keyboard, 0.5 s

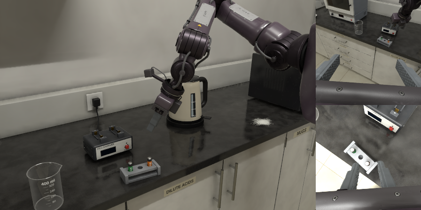R -17 364 819, -43 90 12, 28 1 96, 36. L 301 184 435, -80 41 43, 49 5 87, 110. Camera 538, 0 34 94, 100 0 0

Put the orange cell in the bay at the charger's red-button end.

R> a1 f29 s8 e4 l2 L> w1
